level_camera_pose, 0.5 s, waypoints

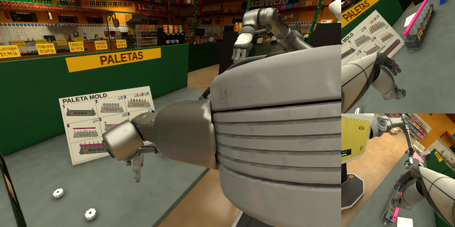R 350 157 856, 0 100 0, -62 0 -78, 27, tips 15 29 134, 26 72 135, 7 73 135, -11 44 71. L -117 438 440, 1 100 0, 17 0 -99, 51, tips 13 -17 134, 25 -85 136, 7 -84 136, -11 -44 71. Base. Camera 1328, -1 44 90, 100 1 0
R588539464500600500438500422027t500500500i500500500m500500500r500500500 L471609360501600500517500401051t500500500i500500500m500500500r500500500 B500500500

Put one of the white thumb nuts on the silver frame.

Ri500501500r500500499 L448616343500600500574500433051i501500500
